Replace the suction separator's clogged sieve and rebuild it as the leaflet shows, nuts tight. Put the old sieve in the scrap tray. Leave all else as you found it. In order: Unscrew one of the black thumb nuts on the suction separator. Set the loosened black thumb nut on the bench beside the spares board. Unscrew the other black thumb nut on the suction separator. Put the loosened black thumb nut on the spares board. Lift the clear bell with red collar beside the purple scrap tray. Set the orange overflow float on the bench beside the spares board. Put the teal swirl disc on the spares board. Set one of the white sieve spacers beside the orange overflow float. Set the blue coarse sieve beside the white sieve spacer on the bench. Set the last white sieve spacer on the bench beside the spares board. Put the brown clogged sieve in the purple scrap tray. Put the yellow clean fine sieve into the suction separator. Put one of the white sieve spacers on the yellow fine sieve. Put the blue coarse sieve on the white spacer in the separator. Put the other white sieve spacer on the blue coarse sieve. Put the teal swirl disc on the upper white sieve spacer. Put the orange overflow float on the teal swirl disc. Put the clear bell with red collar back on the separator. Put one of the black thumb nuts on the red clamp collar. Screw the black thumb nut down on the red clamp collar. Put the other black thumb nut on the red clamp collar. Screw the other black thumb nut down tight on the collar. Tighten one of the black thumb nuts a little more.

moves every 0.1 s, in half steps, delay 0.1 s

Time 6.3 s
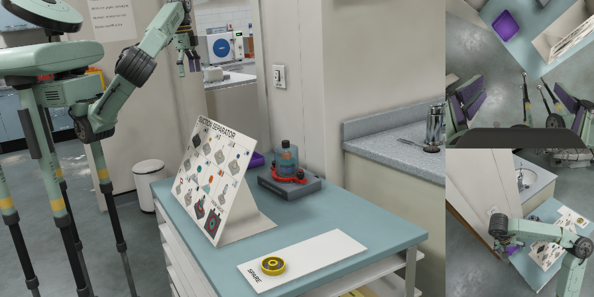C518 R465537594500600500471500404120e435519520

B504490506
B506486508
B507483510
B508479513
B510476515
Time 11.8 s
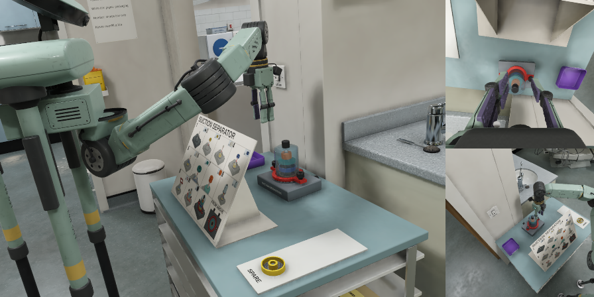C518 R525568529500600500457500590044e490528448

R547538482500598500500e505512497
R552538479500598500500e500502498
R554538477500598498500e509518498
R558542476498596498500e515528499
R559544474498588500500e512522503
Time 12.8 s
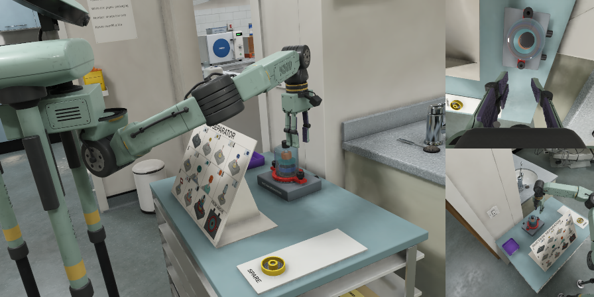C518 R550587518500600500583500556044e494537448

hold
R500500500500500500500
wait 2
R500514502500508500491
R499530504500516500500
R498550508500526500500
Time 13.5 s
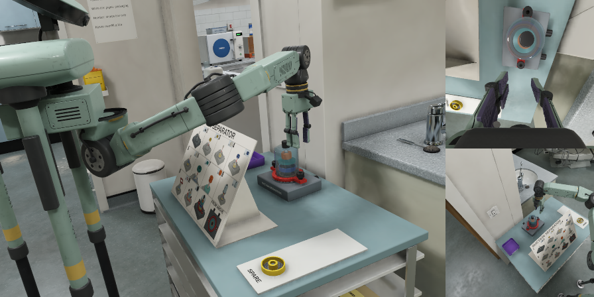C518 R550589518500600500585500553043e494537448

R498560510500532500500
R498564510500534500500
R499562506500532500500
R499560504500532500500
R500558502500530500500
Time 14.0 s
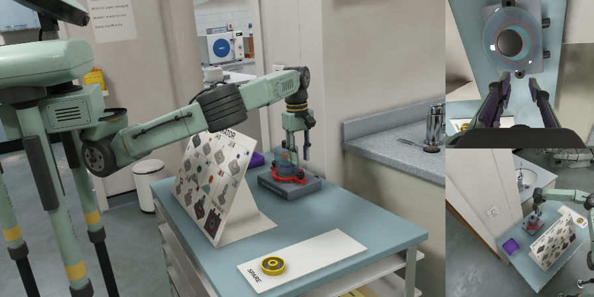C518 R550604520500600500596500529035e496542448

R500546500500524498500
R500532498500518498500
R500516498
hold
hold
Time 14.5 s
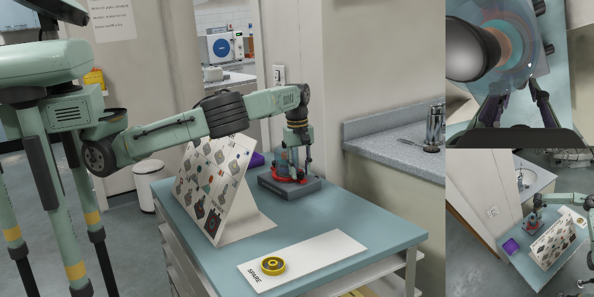C518 R550614520500600500600500510035e497545448

R500500500500500500480
hold
hold
hold
hold
hold
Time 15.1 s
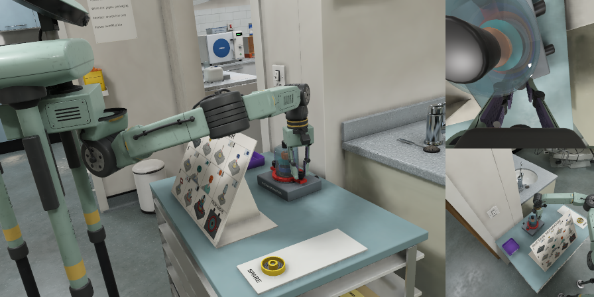C518 R550615520500600500600500510024e497545448

hold
hold
hold
hold
R500500500500450500504
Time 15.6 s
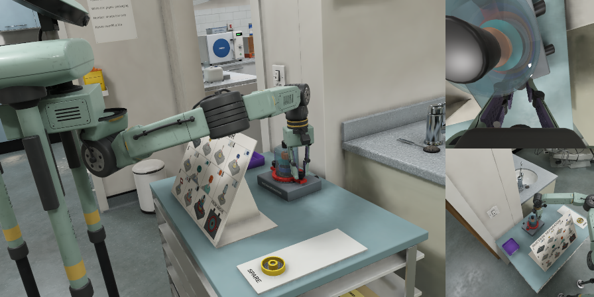C518 R550615520500600500600500510023e497545448

R500500500500400500500
R500500500500382500500
R500500500500382500500
R500500500500382500500
R500500500500398500510
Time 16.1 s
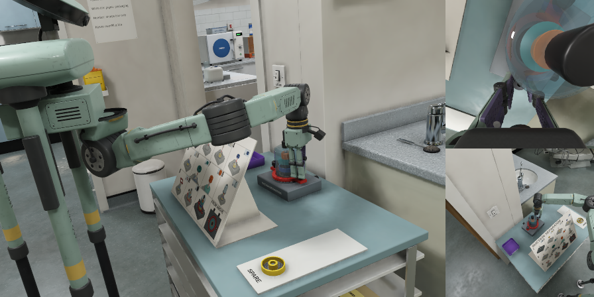C518 R550614520500600500552500585023e497549447

R500500500500482500505
R500500502500568500500
R500500502500612500500e499490504
R500500500500618500500
R500500498500620500500
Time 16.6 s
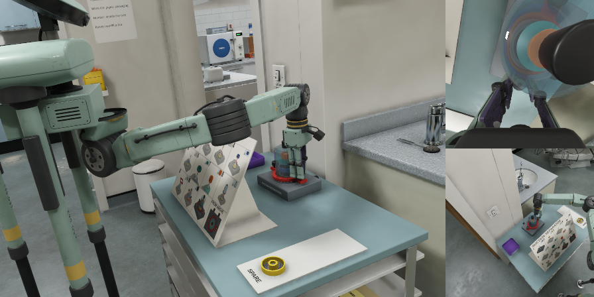C518 R550615520500600500574500567029e497549447

R500498500500602500492
R500500500500518500500
R500500500500430500500
R500500500500388500500
R500500500500384500500
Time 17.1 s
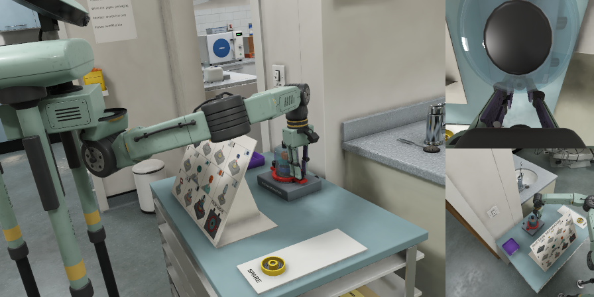C518 R550614520501600500577500563024e497548447

R500500500500382500496
R500500498500396500510
R500500498500482500505
R500500500500568500500
R500500502500610500500
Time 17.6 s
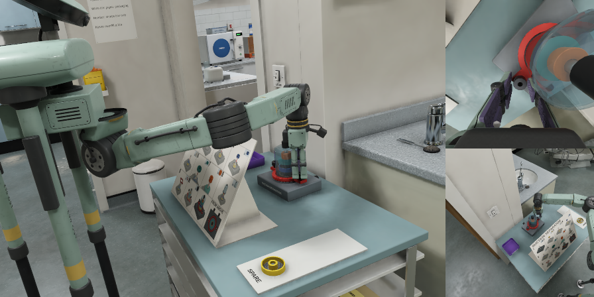C518 R550614520500600500538500593029e497550446

R500500502500620500500e499488504
R500500500500618500500
R500500500500602500491
R500500500500520500500
R500500500500432500500
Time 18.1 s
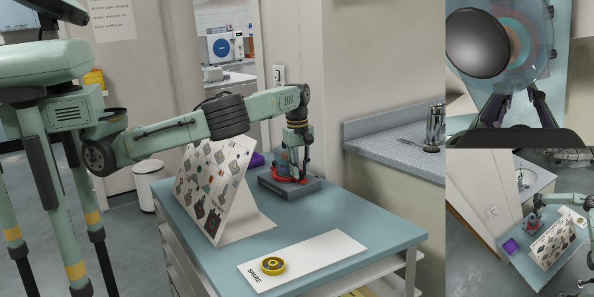C518 R550614520501600500598500521025e497546447

R500500500500390500500
R500500500500382502500
R500500498500380502500
R500500498500396500510
R500500498500480500505
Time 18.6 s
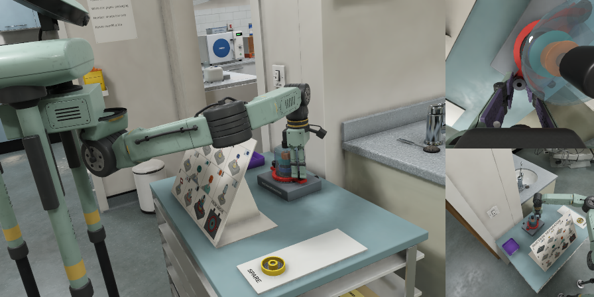C518 R550614520500600500526500597024e498551447

R500500498500570500500
R500500500500610500500
R500500502500620500500
R500500500500618500500e497486503
R500498500500602500491
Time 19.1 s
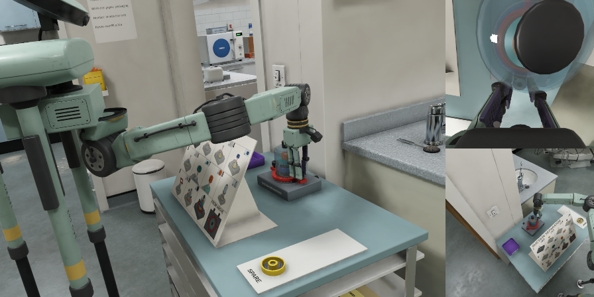C518 R550614520500600500592500540029e497547447

R500500500500520500500
R500498500500432500500
R500500502500390500500
R500498500500380500500
R500500500500382500500
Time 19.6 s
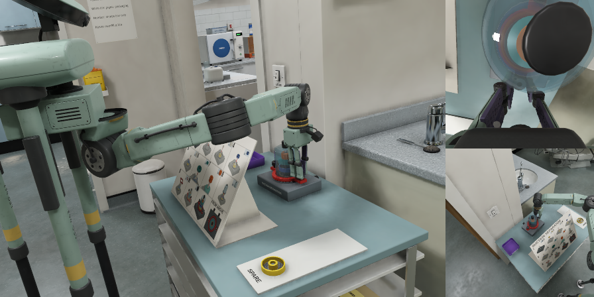C518 R550614520500600500570500571024e497548447

R500500500500390500500
R500500500500432500500
R500500500500474500500
hold
hold
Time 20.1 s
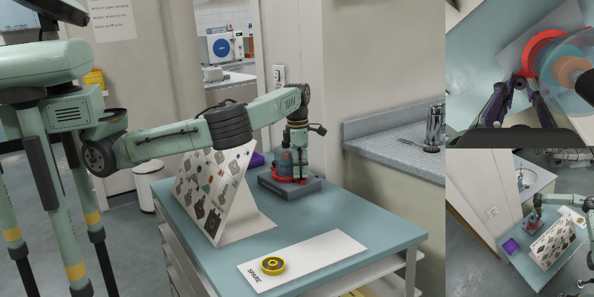C518 R550614520500600500513500599023e498551447

R500500500500550500510
R500500500500600500505
R498500500500616500500e496486499
R500500500500620500500
R500500500500620500500
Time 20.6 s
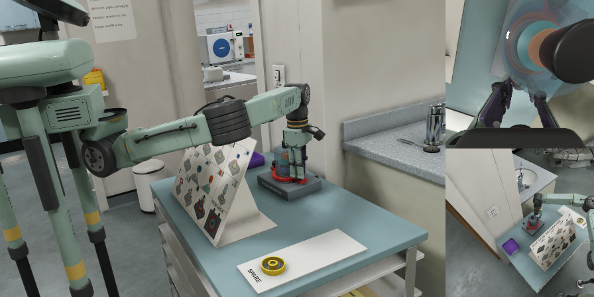C518 R550614520500600500573500568029e497549447

R500498500500604500492
R500500500500522500500
R500500500500432500500
R500500500500390500500
R500500500500380500500
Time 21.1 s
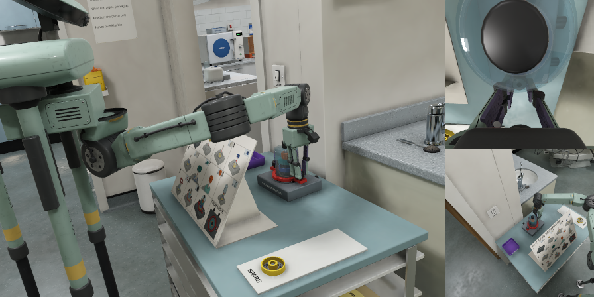C518 R550614520500600500578500563024e497548447

R500500500500380500496
R500500500500400500510
R500500500500482500505e501512496
R500500500500568500500
R500500500500610500500
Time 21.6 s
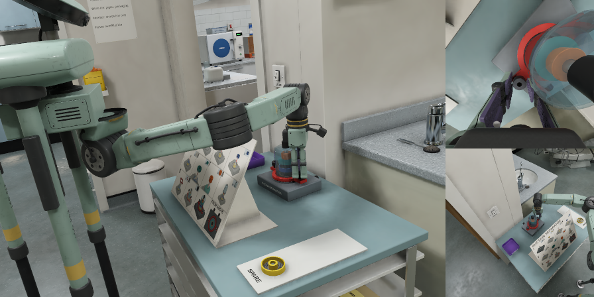C518 R550614520500600500538500593029e498551446

R500500500500620500500
R500500500502618500500
R500500500500604500491
R500498500500520500500
R500500500500430500500
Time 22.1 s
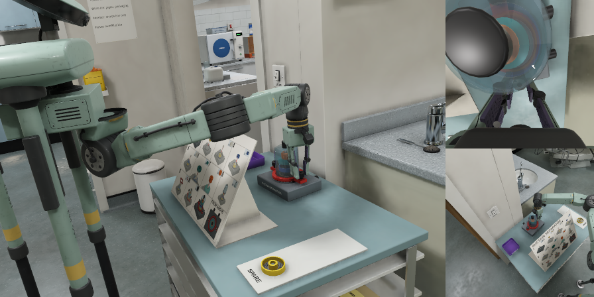C518 R550614520500600500598500521025e497547447

R500498500500388500500
R500498500500382500500
R500498500500380500500
R500500500500398500510
R500500500500482500505
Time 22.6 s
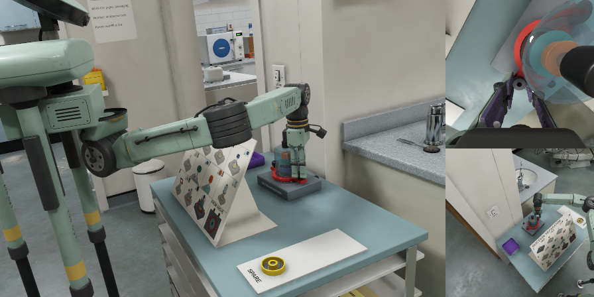C518 R550614520500600500534500594024e497550447

R500500500500568500500
R500500500500610500500
R500500500500620500500
R500500500500620500500e496484501
R500498500500604500491
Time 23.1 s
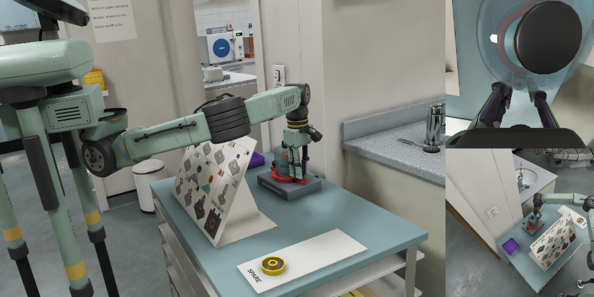C518 R550614520500600500587500549029e497548447

R498500500500520500500
R500500500500432500500
R500500500500390500500
R500500500500380500500
R500500500500378500500
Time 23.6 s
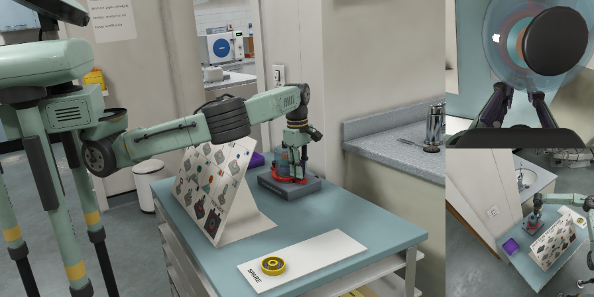C518 R550614520500600500562500579024e497549447

R502500500500398500510
R502500500500480500505
R502500500500570500500e498494500
R500500500500610500500
R500500500500620500500
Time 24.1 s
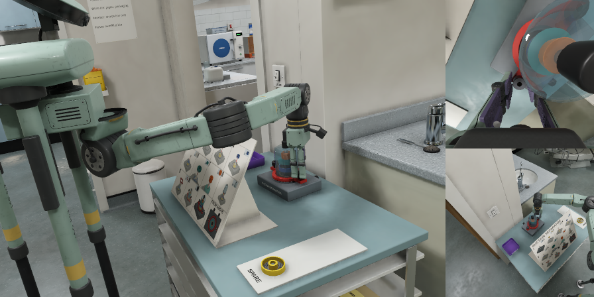C518 R550614520500600500557500582029e497550447

R498500500500620500500
R500500500500602500491
R500500500500518500500
R500500500500430500500
R500500500500390500500
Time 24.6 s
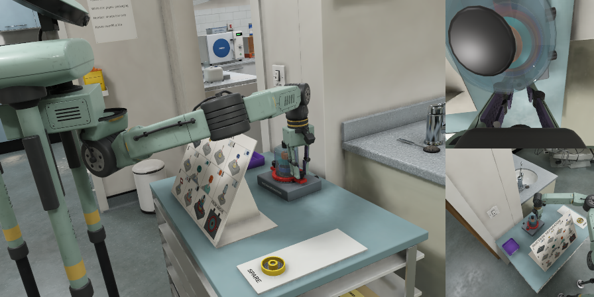C518 R550614520500600500590500544024e497547447

R500498500500380500500e505524497
R500500500500378500500
R500500498500388500500
R500500498500432500500
R500500498500476500500
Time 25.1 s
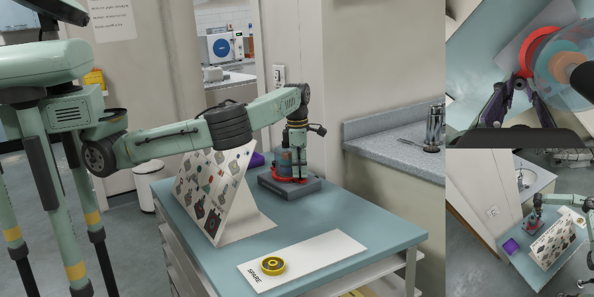C518 R550614520500600500514500599024e498552446

hold
hold
R500500500500550500510
R500500500500600500505
R500500498500620500500
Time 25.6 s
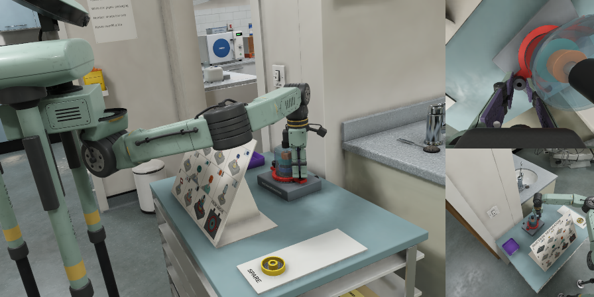C518 R550614520500600500536500593025e498551446

R500500500500620500500
R500500500500620500500
R500498502500604500491e499488504
R500498500500520500500
R500500500500430500500
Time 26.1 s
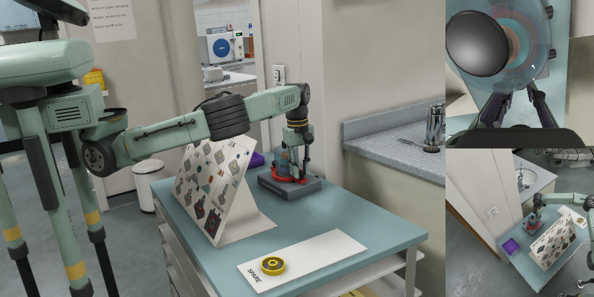C518 R550614520500600500597500526024e497547447

R500500500500388500500
R500500500500382500500
R500500500500382500500
R500500500500398500510
R500500500500480500505
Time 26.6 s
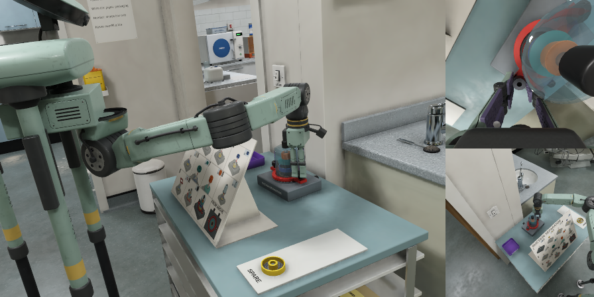C518 R550614520500600500534500594024e497551447

R500500500500568500500
R500500500500612500500
R500500500500618500500
R500500500500620500500e497486503
R500500500500602500491
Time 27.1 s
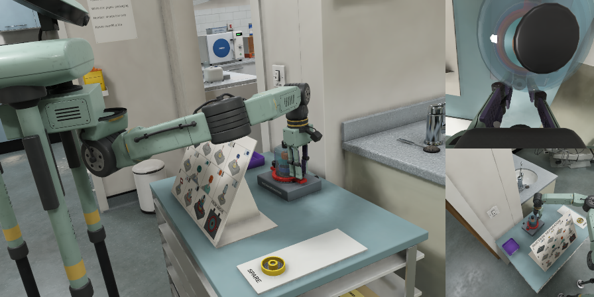C518 R550614520500600500592500539029e497547447

R500500500500520500500
R500500500500432500500
R500498500500388500500
R500498500500382500500
R500498500500382500500
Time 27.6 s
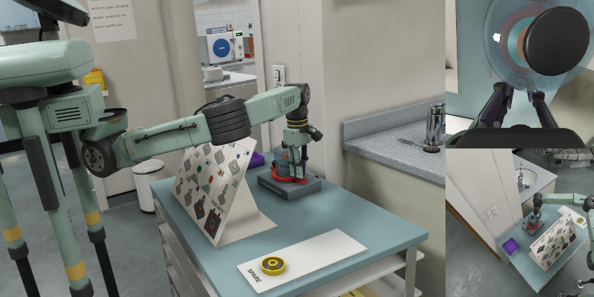C518 R550614520500600500571500571024e497549447

R500500500500394500510
R500500500500478500505
R500500500500568500500
R500500500500610500500
R500500502502618500500e498492500
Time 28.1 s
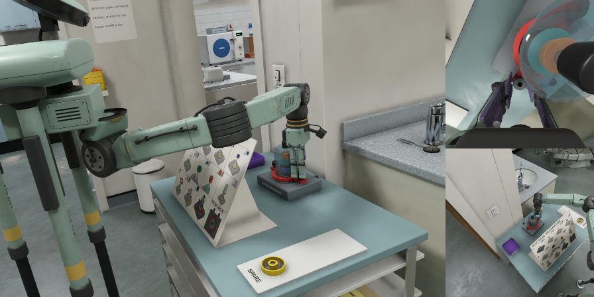C518 R550614520500600500557500583029e497550447

R500500500500620500500
R500500498500602500491
R500498500500518500500
R500500500500432500500
R500500500500388500500
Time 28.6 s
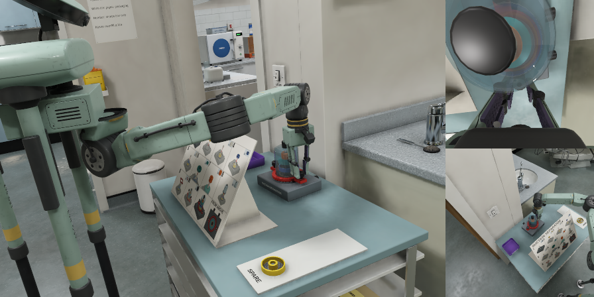C518 R550614520500600500594500535024e497547447

R500500500500380500500
R500500500500382500500
R500500500500398500510
R500500500500480500505
R500500500500570500500
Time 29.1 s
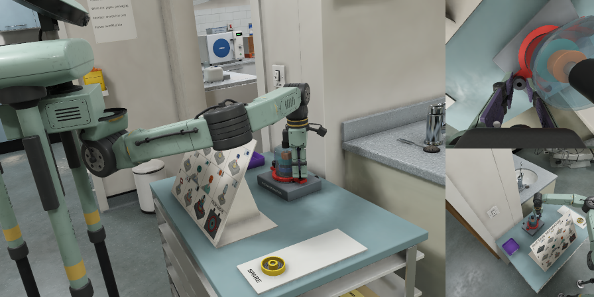C518 R550614520500600500524500597027e498551446

R500500500500612500500
R500500500500620500500
R500500500500620500500e497486503
R500500500500600500491
R500500500500520500500
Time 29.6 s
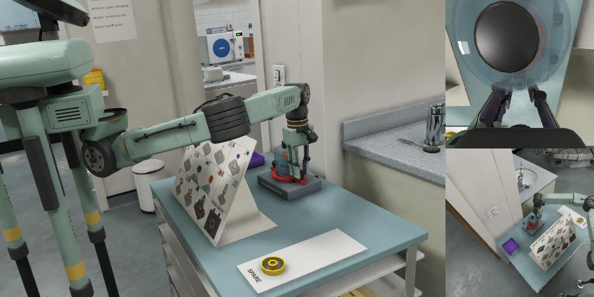C518 R550614520500600500595500531028e497548447

R500498500500432500500
R500498500500388500500
R500498500500382500500
R500498500500382500500
R500498500500390500500
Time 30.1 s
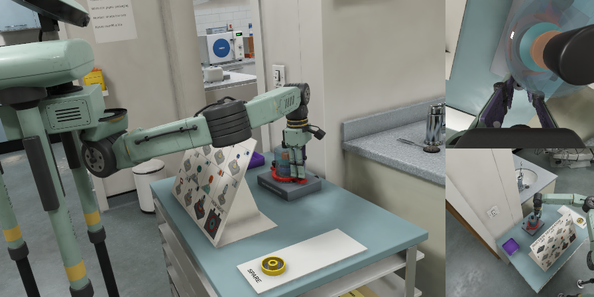C518 R550614520500600500542500591024e497551446

R500498500500430500500
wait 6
R500496498
hold
hold
R500496500500550500510
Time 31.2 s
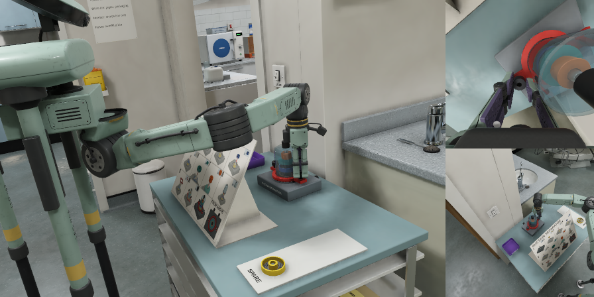C518 R550614520500600500513500599024e498552446

R500496500500600500505
R500498500500618500500e498486502
R500502500500620500500
R500502500500616500500
R500500500500604500491
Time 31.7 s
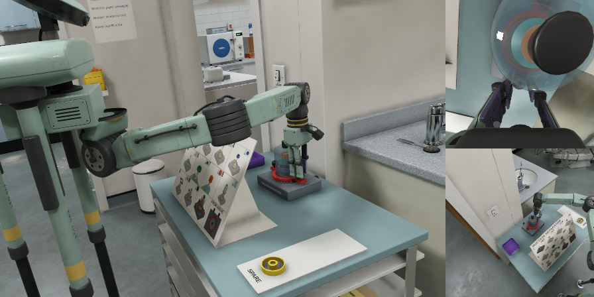C518 R550614520500600500580500559029e497549447

R500500500502518500500
R500500500502432500500
R502500500500388500500
R502500500500380500500
R502500500500380500500
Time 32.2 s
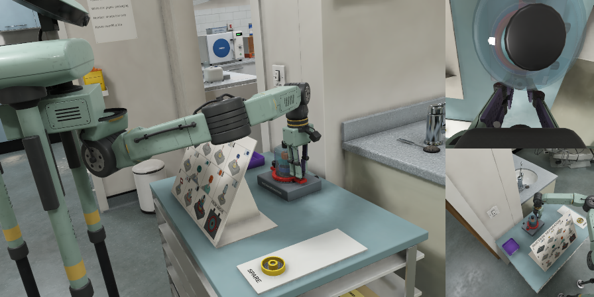C518 R550614520500600500578500563024e497549447

R502500500500400500510
R502500500500480500505
R500500500500568500500e500494502
R498500500500610500500
R500500500500618500500
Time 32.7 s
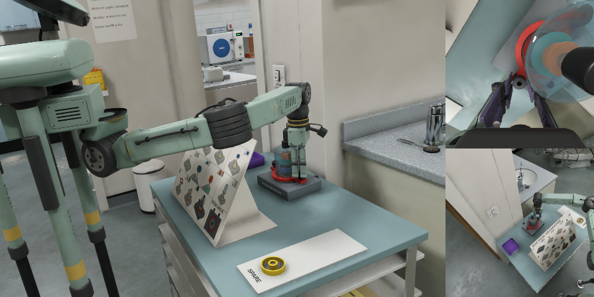C518 R550614520500600500548500588029e498550447

R500500500500620500500
R500500500500602500491
R500500500500518500500
R500498500500430500500e504516499
R500498500500388500500
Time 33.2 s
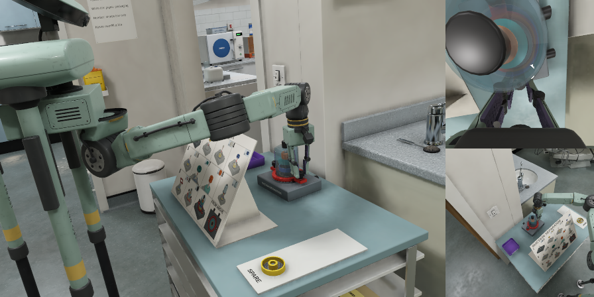C518 R550614520500600500596500526024e497547447

R500498500500382500500
R500500500500380500500
R500500500500398500510
R500500498500482500505
R500500498500570500500
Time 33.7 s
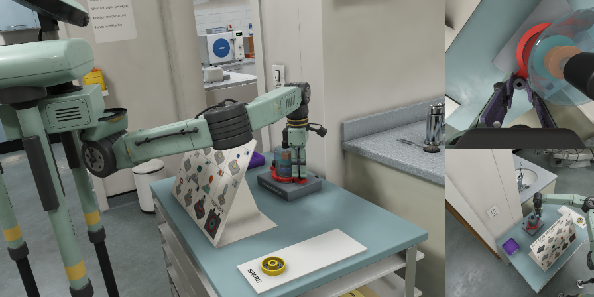C518 R550614520500600500525500597024e498552447

R500500500500612500500
R500500502500618500500e498486502
R500500502500616500500
R500500500500602500491
R500498500500520500500
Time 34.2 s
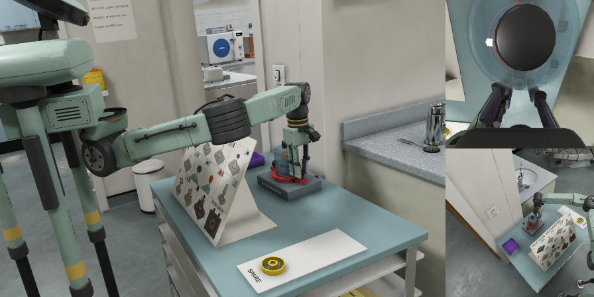C518 R550614520500600500592500540029e497548447

R500498500500430500500
R500498500500388500500
R500498500500382500500
R500498500500382500500
R500498500500398500510
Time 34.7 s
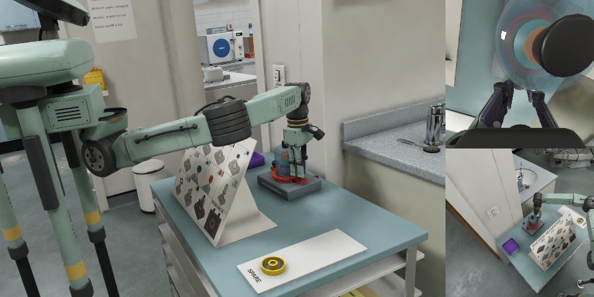C518 R550614520500600500561500579024e497550447

R500498500500482500505
R500500500500568500500e498496500
R500502500500610500500
R500502500500620500500
R500498500500618500500
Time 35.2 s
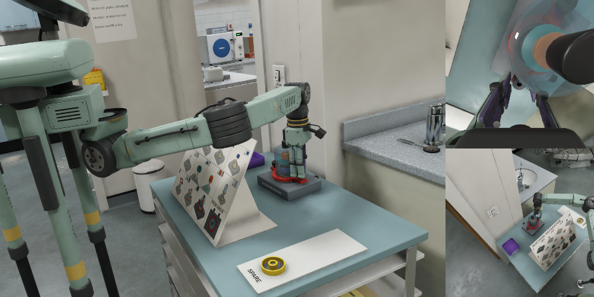C518 R550614520500600500566500575034e497550447

R500498500500602500491
R500500500500518500500
R500500500500430500500
R502500500500390500500
R502500500500380500500
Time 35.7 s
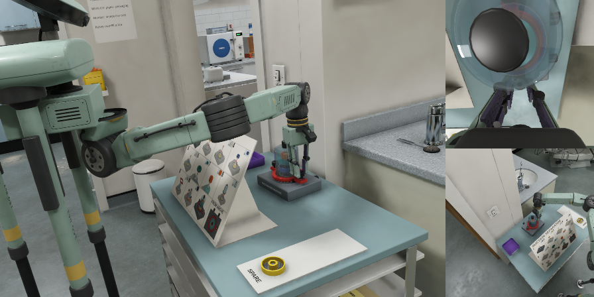C518 R550613520500600500590500544024e497548447

R502500500500380500496
R502500500500386500500
R502500500500430500500
hold
hold
